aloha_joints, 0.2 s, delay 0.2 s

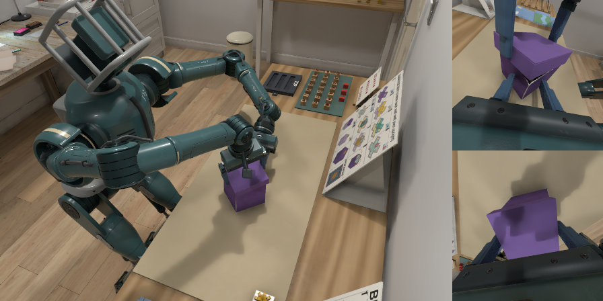R joints 118 15 -113 86 -53 65 105, 472 14 118, -2 26 -97, -72 -68 -17, 108. L joints 87 52 -96 100 -38 46 -69, 469 78 77, 0 -86 -51, -100 0 1, 52. Torso joints 262. Base. Camera 724 -663 837, -31 69 -66, 92 39 -3
[1.523, 0.916, -1.679, 1.740, -0.672, 0.801, -1.207, 0.47, 2.056, 0.265, -1.978, 1.506, -0.931, 1.142, 1.840, 0.98, 0.262, 0.000, 0.000, 0.000]

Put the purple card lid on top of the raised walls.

[1.522, 0.911, -1.678, 1.739, -0.671, 0.798, -1.208, 0.47, 2.080, 0.099, -2.028, 1.391, -0.946, 1.281, 1.881, 0.94, 0.262, 0.000, 0.000, 0.000]
